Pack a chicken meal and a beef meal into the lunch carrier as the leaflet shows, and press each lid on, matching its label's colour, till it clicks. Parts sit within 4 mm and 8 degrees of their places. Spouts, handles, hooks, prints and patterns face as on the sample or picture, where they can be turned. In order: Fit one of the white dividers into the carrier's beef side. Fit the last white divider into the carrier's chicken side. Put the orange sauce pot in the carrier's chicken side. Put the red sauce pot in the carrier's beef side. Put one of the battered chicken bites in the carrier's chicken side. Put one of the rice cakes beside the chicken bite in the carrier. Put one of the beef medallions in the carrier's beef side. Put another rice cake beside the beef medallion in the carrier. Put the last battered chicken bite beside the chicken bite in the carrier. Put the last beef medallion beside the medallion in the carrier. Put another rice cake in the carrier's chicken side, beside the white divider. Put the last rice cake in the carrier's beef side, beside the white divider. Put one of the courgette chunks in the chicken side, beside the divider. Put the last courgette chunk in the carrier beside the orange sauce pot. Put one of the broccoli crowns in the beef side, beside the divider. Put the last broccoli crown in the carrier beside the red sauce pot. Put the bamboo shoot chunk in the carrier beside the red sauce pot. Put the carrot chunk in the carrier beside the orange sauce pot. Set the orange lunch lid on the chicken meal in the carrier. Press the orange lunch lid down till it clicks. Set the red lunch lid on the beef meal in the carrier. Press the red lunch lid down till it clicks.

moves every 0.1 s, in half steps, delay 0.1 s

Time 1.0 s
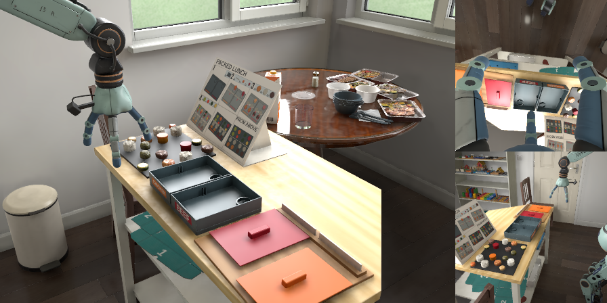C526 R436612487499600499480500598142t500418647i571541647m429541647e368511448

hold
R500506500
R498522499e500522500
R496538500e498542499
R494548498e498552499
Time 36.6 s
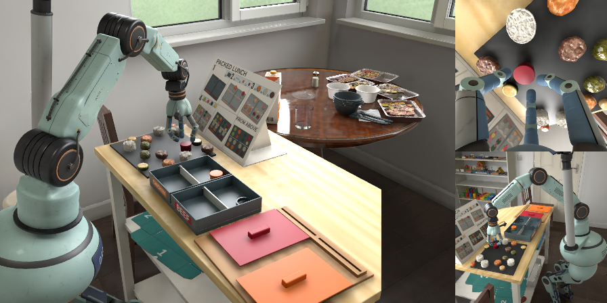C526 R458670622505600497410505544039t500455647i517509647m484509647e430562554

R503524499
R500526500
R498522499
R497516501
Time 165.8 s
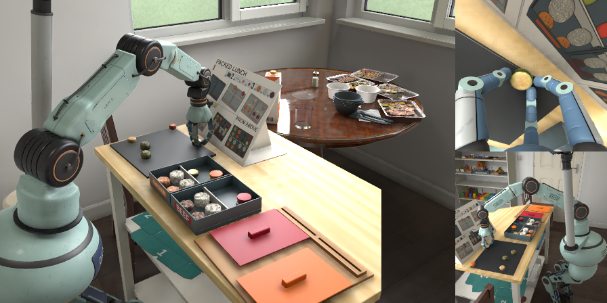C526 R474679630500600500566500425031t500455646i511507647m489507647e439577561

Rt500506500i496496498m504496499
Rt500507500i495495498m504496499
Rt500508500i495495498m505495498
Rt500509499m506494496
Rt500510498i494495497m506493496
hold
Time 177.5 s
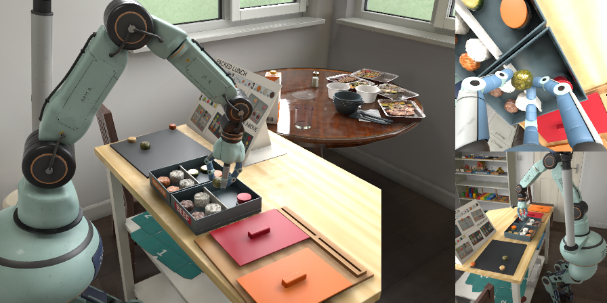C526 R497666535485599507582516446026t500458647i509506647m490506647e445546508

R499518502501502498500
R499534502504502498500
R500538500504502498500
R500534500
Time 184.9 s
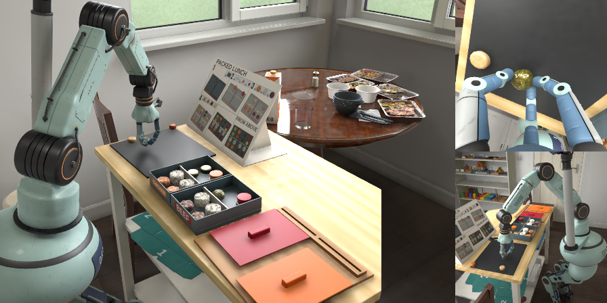C526 R427671620497600505557505418027t500458647i509506648m490506648e420553550

R565446432504506498500
R579470418504506498500
R585490412503508499500
R586500411504510498500
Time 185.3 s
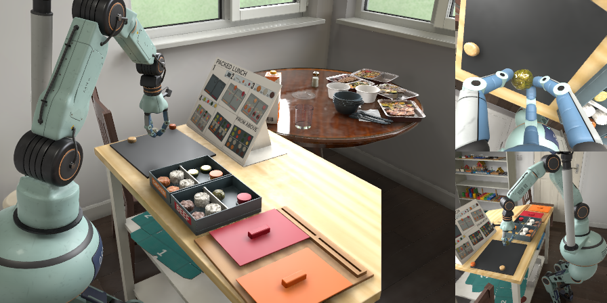C526 R439659607498600508553508416027t500458647i509506648m490506648e422544535

R585500409506510499500
R585500409506510499500
R587500409504510498500
R586500411504510498500
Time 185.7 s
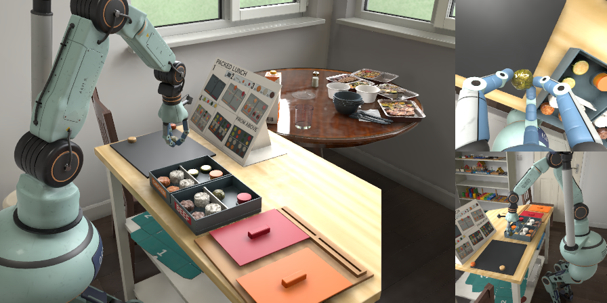C526 R458659588499599513547512412027t500458647i509506648m490506648e426540522

R585500409504510498500
R585500409504508498500
R586500411504508498500
R586500411504510498500
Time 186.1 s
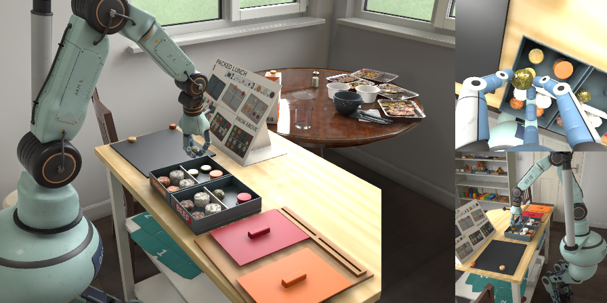C526 R477659568501599517540515410027t500458647i509506648m490506648e429538513

R585502409504510498500
R585510409504508498500
R579518418504506498500
R558530440503506499500
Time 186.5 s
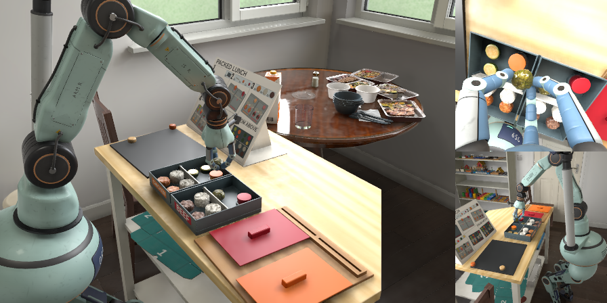C526 R496659548503598521534519408027t500458647i509506648m490506648e435540508

R536536463503506499500
R515524484
R503508495
hold
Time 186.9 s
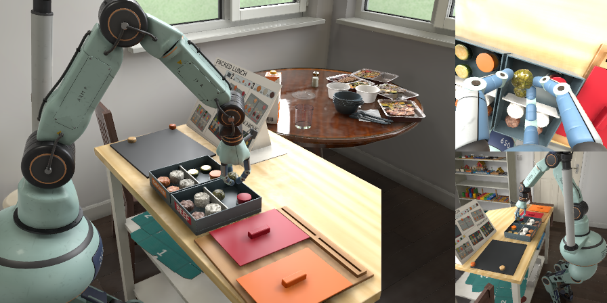C526 R505665539504597523531521407027t500459647i509506648m490506648e442544506

hold
R499518502502500501500
R500534500502500504500
R500538500
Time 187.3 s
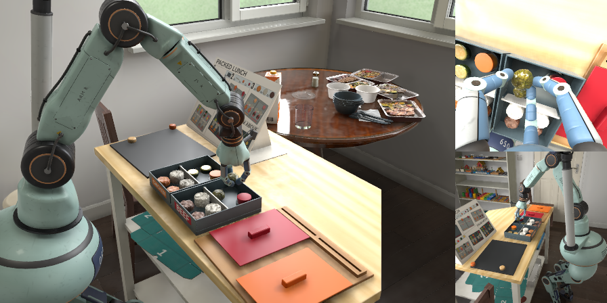C526 R504667539503597524531521407027t500458647i509506648m490506648e443545506

R500534500
R500526500
R500520500
R500512500
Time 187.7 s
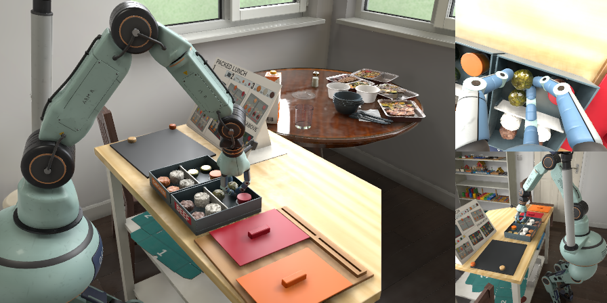C526 R504674539502597524531522407027t500459647i509506648m490506648e448548507

R500506500
R500504500
hold
hold
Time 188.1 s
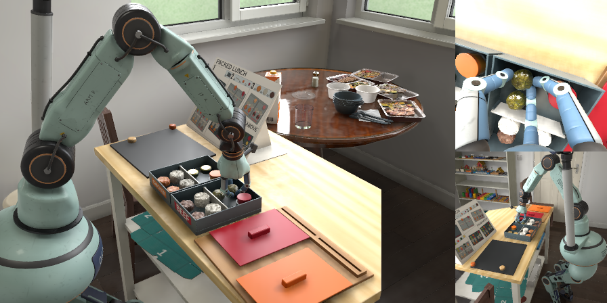C526 R504676539502597524531522407027t500458647i509506648m490506648e449549508

Rt500493500i499500500m496502500
Rt500489500i500499500
Rt500488500i500499500m496502500
Rt500495500i501500500m498501499
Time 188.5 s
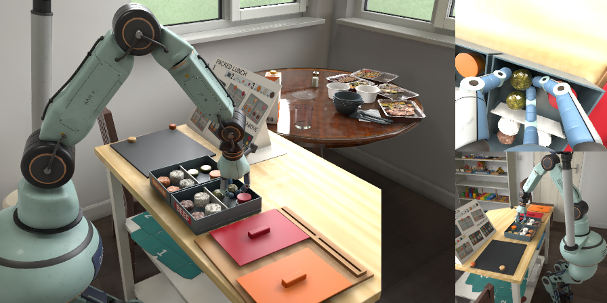C526 R504676539502597524531522407032t500453647i509506648m488507648e449549508

Rt500503499i501501499m501500498
Rt500508499m502499499
Rt500506500i501501500
Rt500502500i502501500
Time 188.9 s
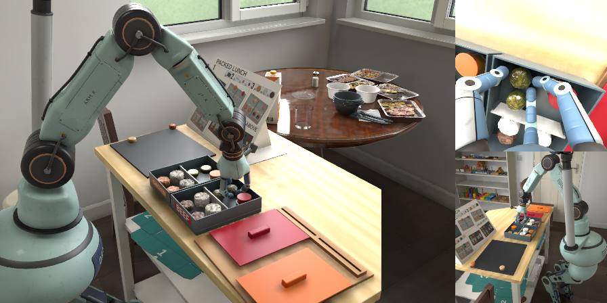C526 R504676539502597524531522407034t500451646i510506647m487507646e449549508

hold
hold
R500488500
R500476500
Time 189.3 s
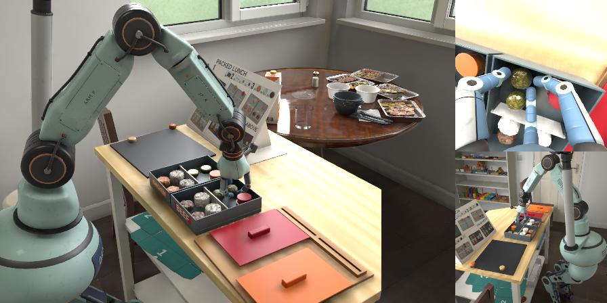C526 R504676539502597524531522407033t500453647i512507647m488507647e449549508

R500458500
R495444504
R475440527498490499500i500500499
R453446555498480496500
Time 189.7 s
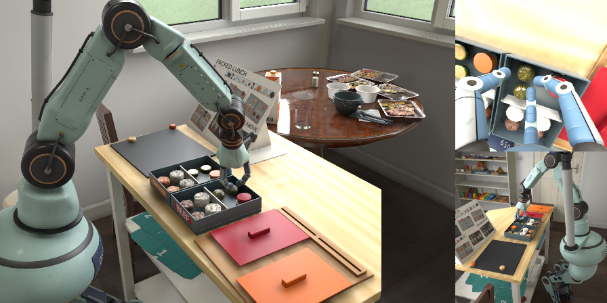C526 R503666540502597524532522408033t500453647i512507647m488507647e444545506

R431468577496474495500
R418490590494470494500
R416500593494468494500
R418500594494464494500
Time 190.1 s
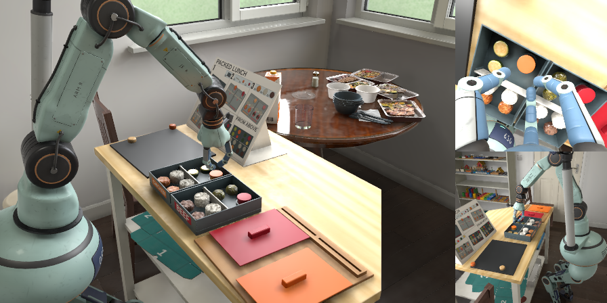C526 R488660557502598520551516416033t500453647i511507646m488507647e434540509

R415500595494460494500
R415500595494458494500
R415500595493458496500
R415500595493456496500
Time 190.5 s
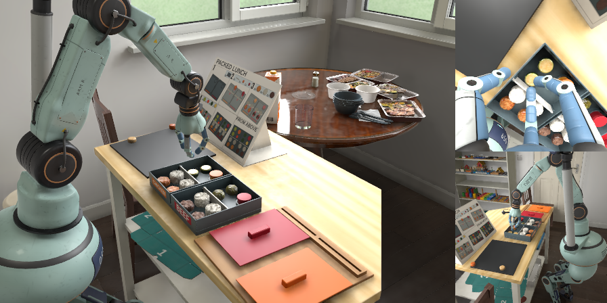C526 R469660577502599516575509434033t500453647i512507646m488507647e429539516

R416500593493456496500
R418500594493454496500
R415500595492454497500
R416500593494456498500
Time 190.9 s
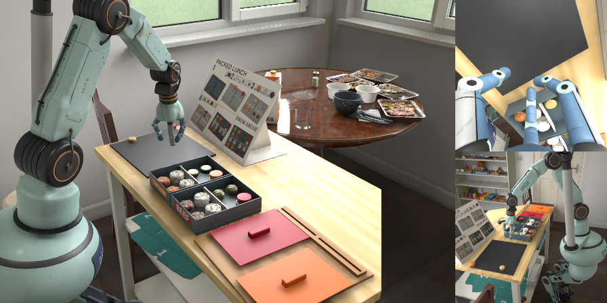C526 R451660598502600510593502463033t500453647i512507646m488507647e425542528

R416500593494456498500
R416502593494458498500
R416504593496460500500
R416506593497462501500
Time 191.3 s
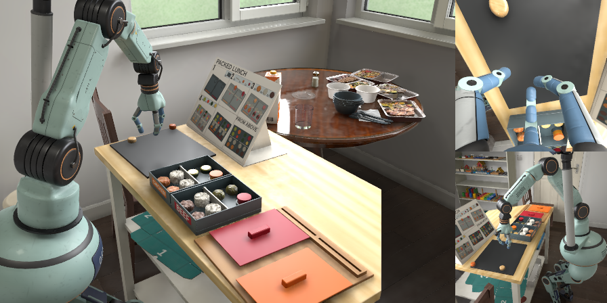C526 R432661619501600504600499495033t500453647i512507646m488507647e420548543

R418514590496464500500
R425526583496468500500
R447540561496472502500
R471544534499478502500
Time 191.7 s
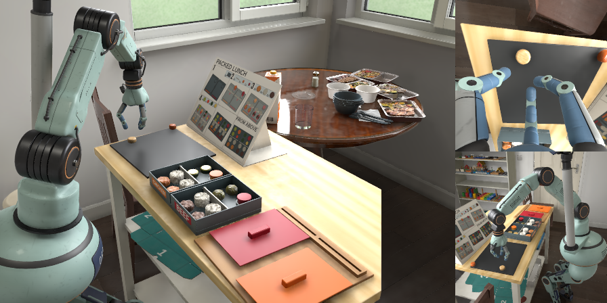C526 R415665637501600500598499521033t500453647i512507646m488507647e413559559

R489528514500486500500
hold
hold
hold
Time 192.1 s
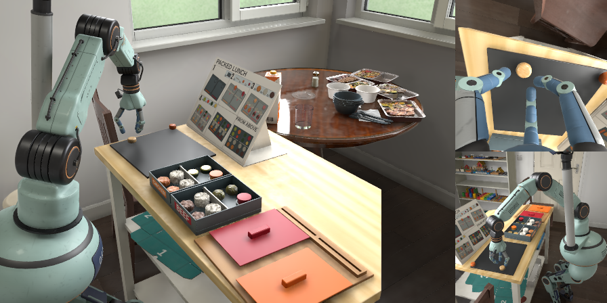C526 R413670640501600500595500530033t500453647i512507646m488507647e411565564

R499518502
R499534502
R499538502
R500530500502500501500
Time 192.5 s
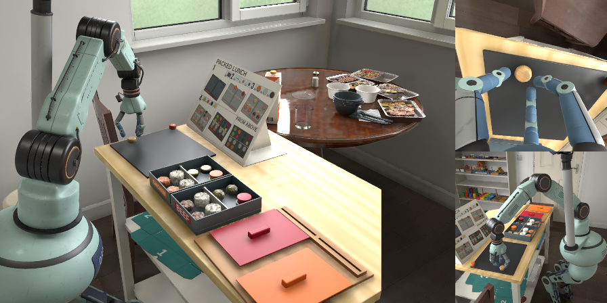C526 R413674640500600500596500529033t500453647i512507646m488507647e411566566

R500522500
R500512500
R500506500
hold
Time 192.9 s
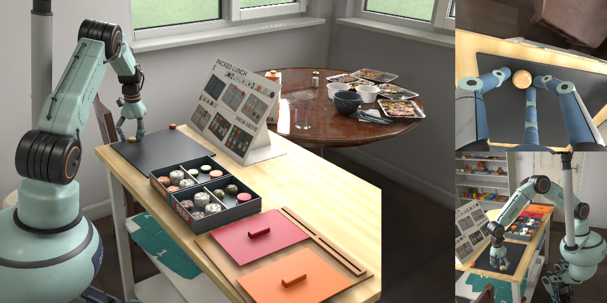C526 R412679640500600500596500530033t500453647i512507646m488507647e411568567

hold
hold
Rt500509500i497498500m503498500
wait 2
Rt500504500i498499500m502499500
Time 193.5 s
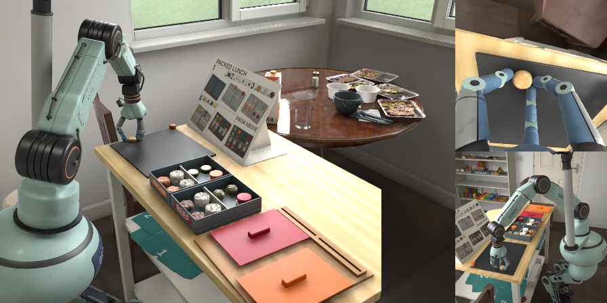C526 R413679640500600500596500530027t500460647i510506647m490506647e411568567

Rt500506500i497498500m503498499
Rt500508499i496497499m505497498
Rt500509499i495496499m505496498
Rt500509498i495495498m506495497
Rt500509497i495494496m506494496
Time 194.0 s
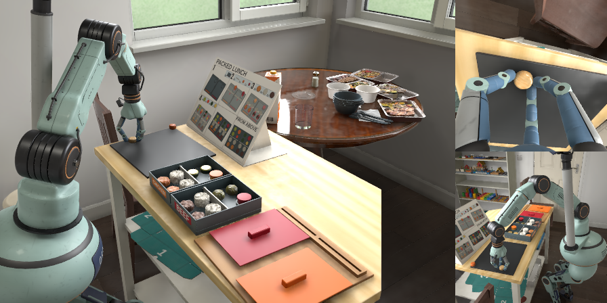C526 R413679640500600500596500530024t500462647i509506648m491506647e411568567

hold
hold
hold
R500484500
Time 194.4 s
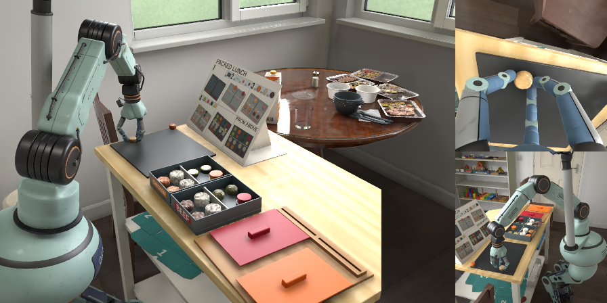C526 R413679640500600500596500530023t500463647i509505647m492506647e411568567

R501464498
R506438494498492499500
R514424483497484501500
R534428455497478501500
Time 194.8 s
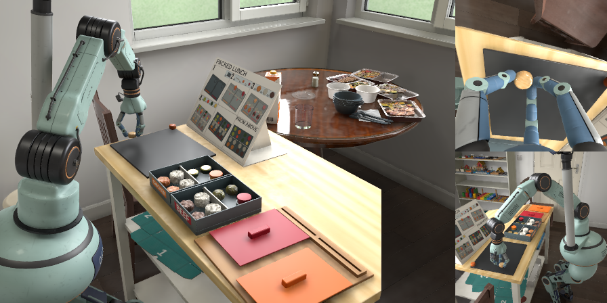C526 R413671640500600500595500532023t500463647i509505647m492506647e411565564

R558444425496474500500
R574466407496470500500
R577490402496468500500
R578500401496466500500
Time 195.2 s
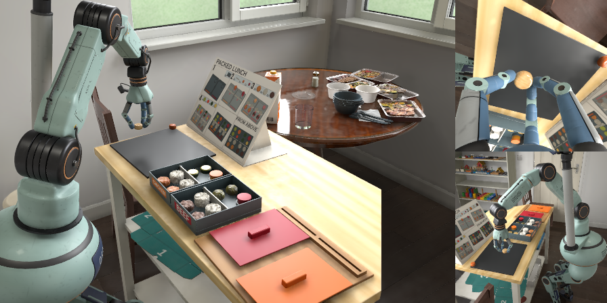C526 R424659625500600498587501549023t500463647i509505647m492506647e416553551

R577500400494464498500
R577500400493462500500
R578502401493460500500
R578502401494460501500
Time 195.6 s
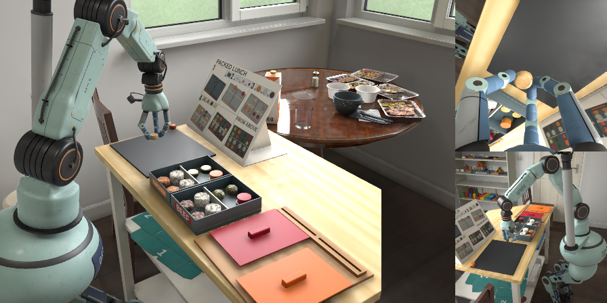C526 R441659603501600495570503571023t500463647i509505647m492506647e422546538

R578500401494458501500
R578500401493458500500
R578500401493458500500
R578500401492458502500
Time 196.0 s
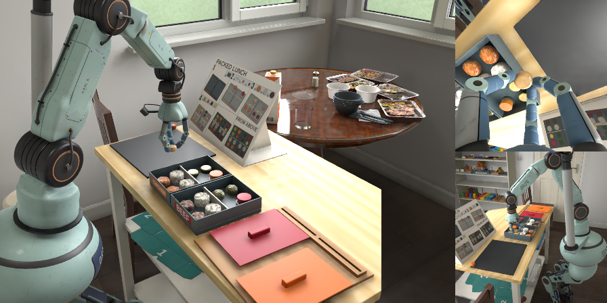C526 R458659581501600492545507589023t500463647i509505647m492506647e427542526

R580500399492460502500
R580502399493462503500
R580502399493462503500
R578500401492464502500
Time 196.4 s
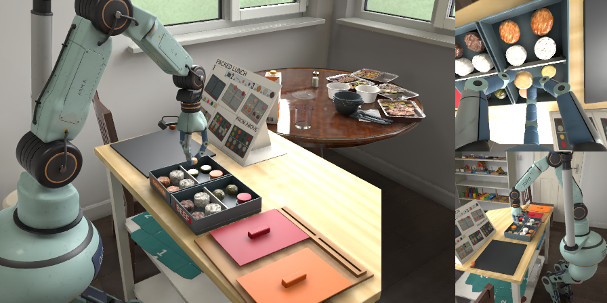C526 R475659559501599489515511598023t500463647i509505647m492506647e430540517

R578502401494466501500
R577510402494470501500
R573520409494472501500
R555532433494476501500
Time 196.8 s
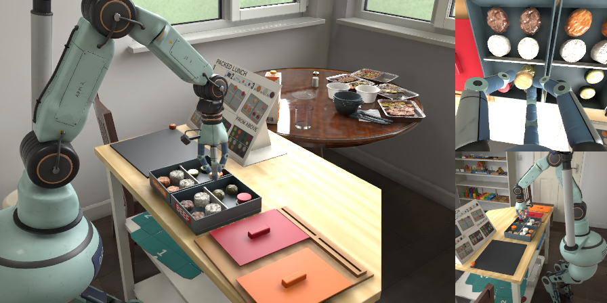C526 R492660537502599486490514598023t500463647i509505647m492506647e435541511

R535538461494480501500
R516528482496488500500
R505510496498496499500
R500500500
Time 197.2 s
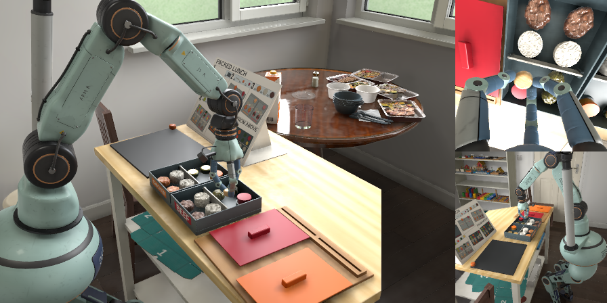C526 R500666527503599483475517595023t500463647i509505647m492506647e441544511

hold
R500504500
R500518500498500499500
R500530500499500497500
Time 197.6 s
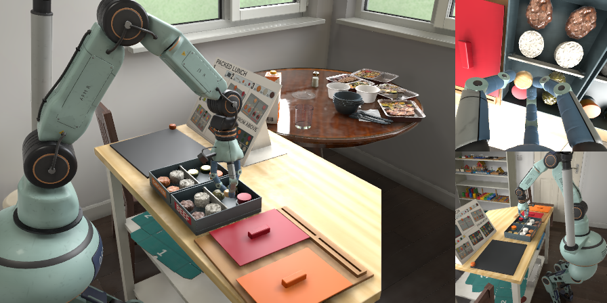C526 R500667527503599483475517595023t500463647i509505647m492506647e441544511

R499536502
R500532500
R500524500
R500518500
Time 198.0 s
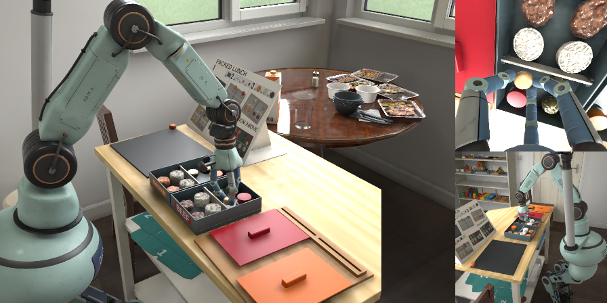C526 R500673527504598483475518595023t500463647i509505647m492506647e445547512

R500512500
R500508500
hold
hold
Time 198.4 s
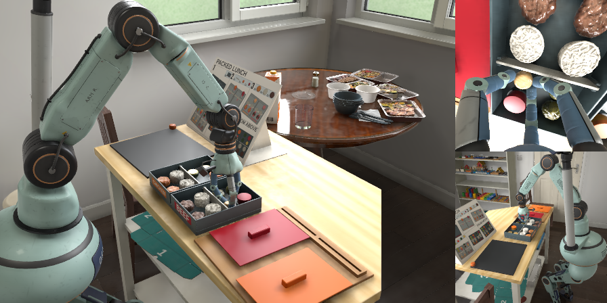C526 R500676527504598483475518595023t500463647i509505647m492506647e447548513

hold
Rt500490500i503501500m501500500
Ri504502500m501500500
Rt500489500m500501500
Rt500497500i501501500m499500500
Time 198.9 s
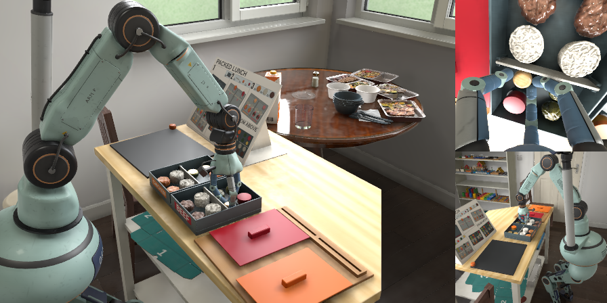C526 R500677527504598483475518595028t500456647i511506647m493505647e447548513

Rt500503500i499500500m498500500
Rt500505500i498499500
hold
Rt500502500m499500500
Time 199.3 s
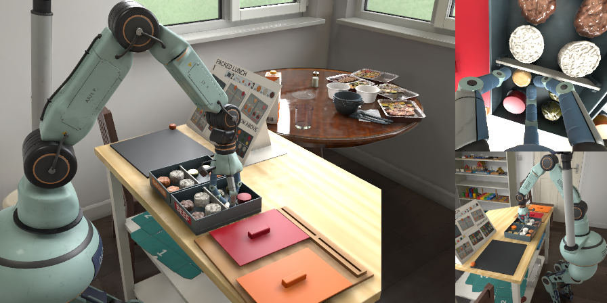C526 R500677527504598483475518595030t500455647i511507647m491506647e447548513

hold
Rm499500500
hold
hold
R500488500
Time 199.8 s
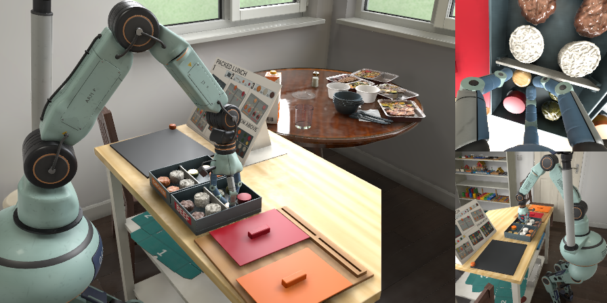C526 R500677527504598483475518595028t500457647i510506647m490506647e447548513

R500476500
R500458500
R497444505500498500500
R487438532499492502500
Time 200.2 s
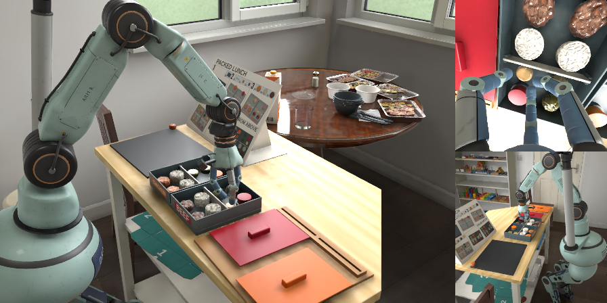C526 R500670527505598483475518595029t500457647i510506647m490506647e444546512

R474444562501486503500
R462468588502482504500
R456490605504480505500
R454500608504478505500
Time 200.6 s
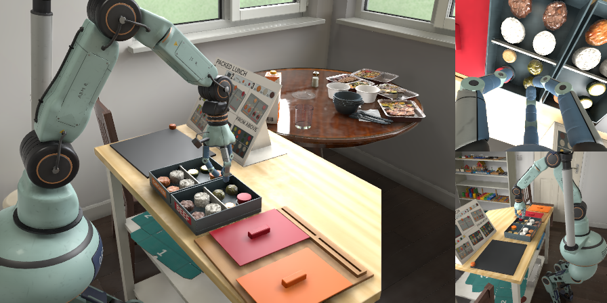C526 R493660542505599484464516592028t500457647i510506647m490506647e436542513

R454502608504474505500
R454502608504472505500
R454502611506470506500
R453500610507470504500
